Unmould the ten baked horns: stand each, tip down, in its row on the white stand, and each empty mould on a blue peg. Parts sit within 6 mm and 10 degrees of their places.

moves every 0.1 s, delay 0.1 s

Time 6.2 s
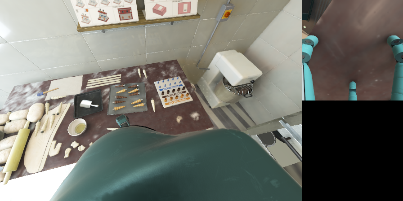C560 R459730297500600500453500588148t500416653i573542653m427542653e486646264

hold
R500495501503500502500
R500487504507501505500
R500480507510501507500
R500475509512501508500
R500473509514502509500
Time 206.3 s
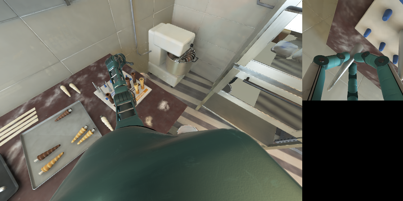C560 R436643419465579551443525422014t500484652i511506650m485509652e470608315

hold
R500500500m504499498
Rm504499498
Rm504499498
R499500499500499500500m504499498
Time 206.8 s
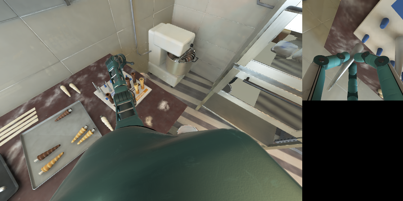C560 R437644419468581550445527421014t500484652i511506650m485509652e470608315

R499502499m504499498
R500509500500499500500m504499499
R500517500m504499499
R500523500m504499499
R500524500m505499498
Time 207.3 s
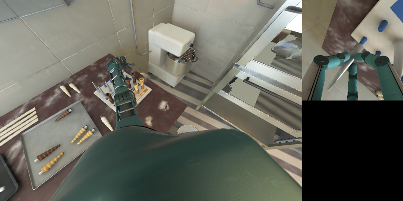C560 R437649419468581549446527420014t500484652i511506650m485509652e470608315

R500520500m505499498
R500514500m505499498
R500507500m504499498
Rm504499498
Rm504499498
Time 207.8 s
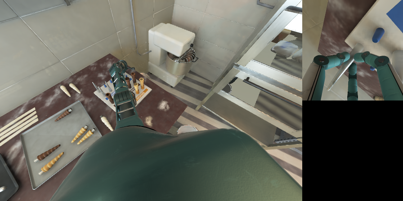C560 R437657419468581550446527420014t500484652i511506650m485509652e470608315

Rm504499499
Rt500502499m503499499
Rt500501500m501500500
Rt500499500m500500499
Rt500499500i501501500m499501500
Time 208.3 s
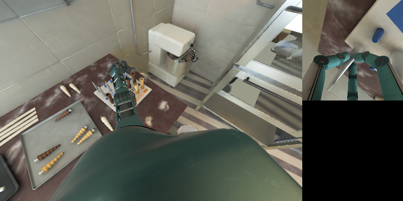C560 R437657419468581549446527420015t500483653i511506650m484509652e470608315

Rt500498500i502501500m498501500
Rt500497500i503502500m498501500
Rt500494500i506504501m495503500
Rt500494500i507504502
Ri506504502m498501501
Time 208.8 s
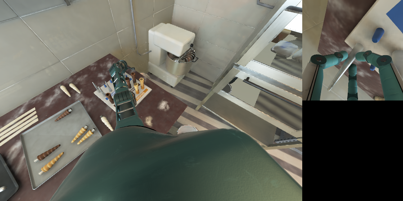C560 R437657419468581549446527420024t500478653i515509651m481511652e470608315

Rm499500501
R500499499i503502501
R504494495
R508486489t500498500i503502500m498501500
R509476487t500492500i507504500m493504500
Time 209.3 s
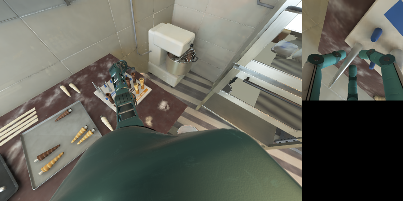C560 R438656418468581550446527420032t500475653i521512653m479512653e471610314

R506468488500498499500t500487500i511507500m489507500
R497461497501496496500
R487457504501494494500
R474460502501492494500
R464467494501491494500
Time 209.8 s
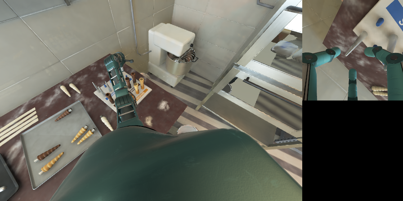C560 R436636415469582549453531417058t500462653i532518653m468518653e471612313

R457476485500492495500
R455484479500493495500
R454491475499493495500
R454495474499492496500
R455498472499492496500
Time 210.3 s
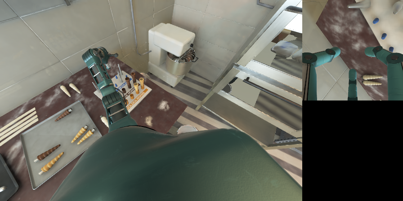C560 R413627405471585544469535412059t500462653i532519653m468519653e459606312

R456501470498492496500
R456501469497492497500
R457503469497492497500
R458505467498492496500
R461508466497491495500
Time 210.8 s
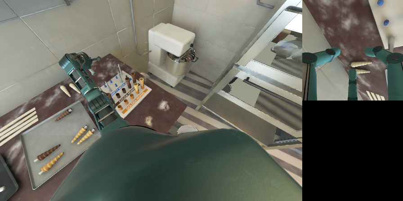C560 R390628389471589536485533407059t500462653i532519653m468519653e447603305

R463510464497491496500
R466511462497491496500
R469515459496491495500
R471516458496490495500
R473516458496490495500
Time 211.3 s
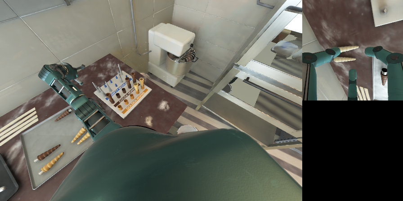C560 R371634368474593526503528404059t500462653i532519653m468519653e438601297

R475516456497490495500
R477516455497491495500
R480516454497491495500
R482514453497491494500
R483513451497491494500
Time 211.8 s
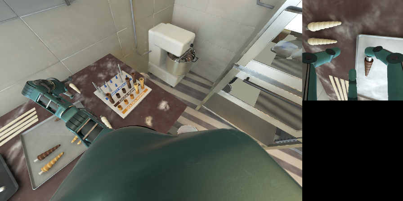C560 R359643343479596517523522405059t500462653i532519653m468519653e432603286

R485511450497491494500
R486510449497491494500
R487509449498491494500
R489508449498491493500
R491506448498491493500
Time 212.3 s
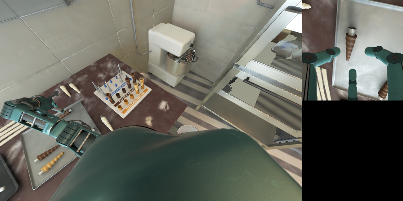C560 R351649316489599510540514410059t500462653i532519653m468519653e427605274

R492505448498491494500
R493505447499491494500
R494504447500491493500
R495504447500491493500
R496504447500490494500
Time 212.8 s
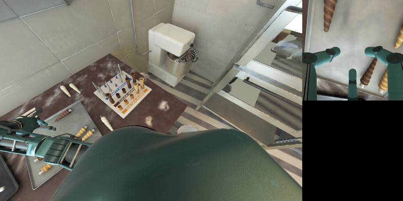C560 R348652285501600508558506419059t500462653i532519653m468519653e422604258

R498504447500489494500
R500505448500488494500
R502507454500488494500
R503507463500489494500
R502505479
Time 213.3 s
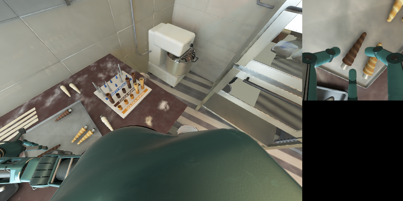C560 R348655261509599510573500431059t500462653i532519653m468519653e421603247

R501502493500498499500
hold
hold
R500509501500499500500
R500519500
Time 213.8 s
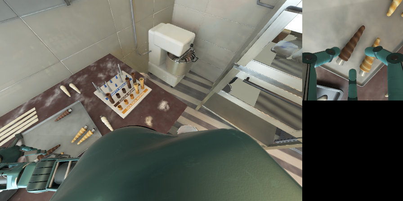C560 R348656258511599510575499434059t500462653i532519653m468519653e421603244

R501523500
R500521500
R500519501
R500514501t500503500i497498500m503498500
R500508501t500505500i495497500m505497500
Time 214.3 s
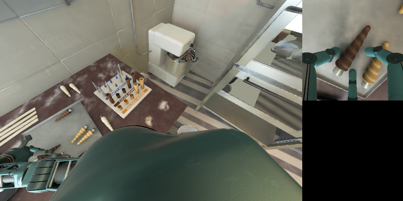C560 R349667258511599510576498435058t500462653i532519653m468519653e421603244

R499503501t500505500
R498501501t500503499i496498499m504498499
R499501501t500507498i492495497m508495497
Rt500501500i499500500m501500500
hold
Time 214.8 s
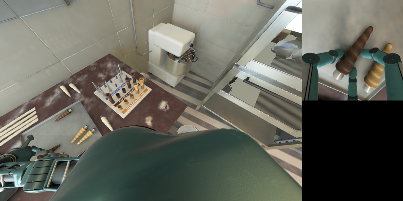C560 R348668258511599510576498435041t500470651i524514651m476514651e420601244

Rt500498501i498499501
hold
R500500500i496498500
Ri496498500
Ri496498500
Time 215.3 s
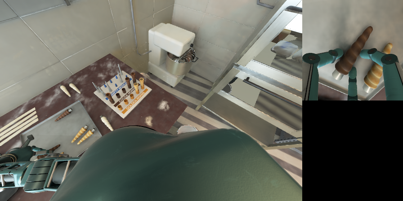C560 R348668258511599510576498435042t500468653i523513652m474515652e420601244

Ri496498500
Ri496497500
Rt500503499i497498499m503498499
Rt500507498i494496497m507496498
Rt500510497i490494495m511494496
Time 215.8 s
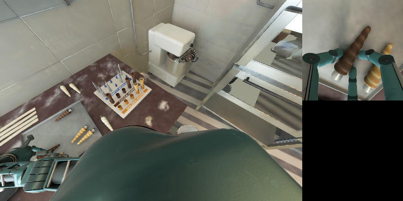C560 R348668258511599510576498435037t500469652i518511652m475514652e420601244

hold
Rt500509497
Rt500510497
Ri493495497m504498499
Ri493495497
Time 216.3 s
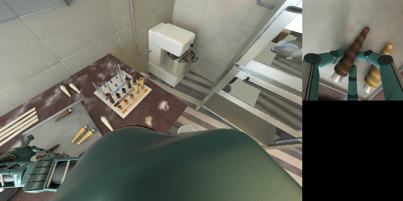C560 R348668258511599510576499435029t500472652i515509651m481511650e420601244

R500494500
R500483500
R499476504500502502500i493495496
R498476510500505505500i494495496
R498481518500508508500i494494496
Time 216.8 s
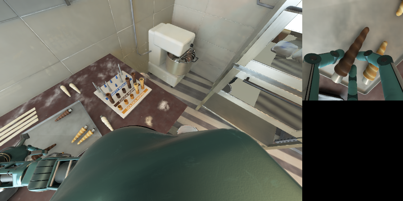C560 R348661259509599510574500433029t500472652i515509651m481511650e421603245

R497485525500511511500i494494496
R497489531500513512500i494494497
R497489535500514513500i494494497
R498489538500513513500i495494497
R500490540501513512500i494494496
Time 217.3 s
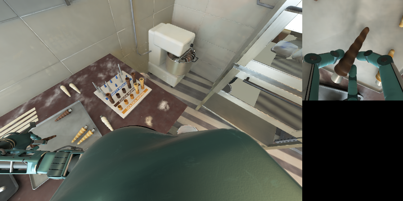C560 R345654275490599510556514419029t500472652i515509651m481511650e426610250

R502489541501513512500i495493496
R505490542501513513500i495493496
R507491542501513513500i495493497
R510492542501513513500i495493497
R512493542501513513500i495493497
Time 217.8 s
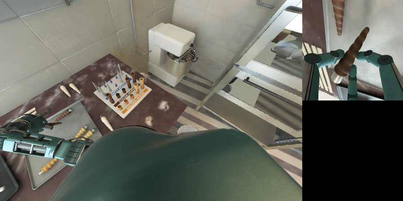C560 R347648297470594516531525408029t500472652i515509651m481511650e431617259

R514494542502513513500i495493497
R516494541502512513500i495493497
R518494541502512513500i495492497m503498499
R520493540502512514500i495492497m503498499
R521490539503512514500t500510497i495492497
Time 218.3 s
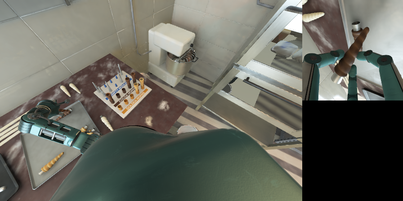C560 R355645320453584527502532405029t500472652i515509651m481511650e440624266

R524487538503513513500i495492496
R526483537503513513500i495492496m503498499
R528481536504512513500t500509497i495492496
R529480535505512513500i495492497m502498499
R532479533504512513500i495492497m502498499
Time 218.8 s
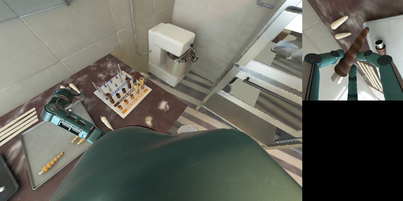C560 R368636340442568544472534410028t500472652i515509651m481511651e449630271

R534477532504512513500i495492497m502498499
R536477530505512512500i495492496m502498499
R537477528505512512500i495492496m502498499
R540479525504512511500i495492496m502498499
R543482522504511511500i495492496m502498499
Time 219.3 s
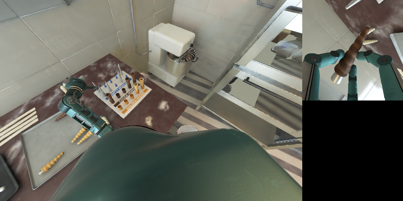C560 R387623357439550562446531422028t500472652i515509651m481511651e458634274

R546487519503511510500i495492496m502498499
R548493516503511509500i495492496m502498499
R549501512502511508500i495492496m502498499
R550509509501511508500i495492496m502498499
R549515507501511507500i495492496m502498499
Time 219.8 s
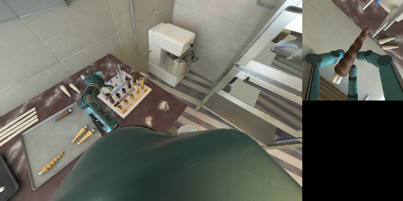C560 R413619366446536576427523436028t500472652i515509651m481511651e469639274

R548519506500510506500i495492496m502498499
R546523506499510506500i495492497m502498499
R544526506499510507500t501510496i495492497m502498499
R540527505500510506500i495492497m502498499
R536526504499510505500i495492496m502498499
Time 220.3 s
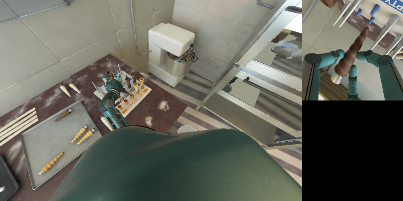C560 R438631370456531585414513451028t500472652i515509651m481511651e482645266

R525519502499507504500t501508497i495492496m502498499
R511509501i495492496m502498499
R502502500t501509497i495492496m502498499
Ri495492497m502498499
Ri495492497m502498499
R499502500499501501500i495492497m502498499
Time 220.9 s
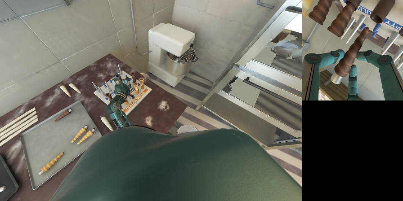C560 R447637370462529588410509458028t500472652i515509651m481511651e487646262

R499506500498502502500i495492496m502498499
R499511500498502502500i495492496m502498499
R500516500i495492496m502498499
R500521499i495492497m502498499
R500524499i495492497m502498499
